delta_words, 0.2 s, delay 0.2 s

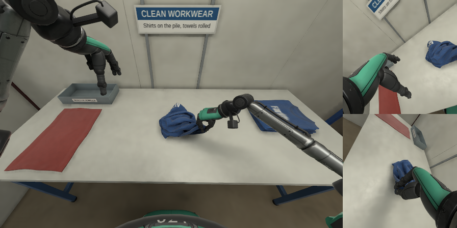R 153 465 360, 1 100 0, -91 1 41, 0, tips 12 36 125, 23 45 124, 6 50 126, -10 43 56, -22 42 51. L -191 194 344, 0 100 0, 0 0 -100, 96, tips 15 12 123, 23 -106 124, 6 -106 125, -10 -40 67, -21 -39 63. Base. Head 0 43. Camera 1408, 0 71 71, 100 0 0

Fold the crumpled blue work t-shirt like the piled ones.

R right 0t509547472i492481489m497477484r500500500l501500500 L right 6 down 15 away 2 cw 4 close 19t500488501i501517501m500513500r499500500l500500497 E500500
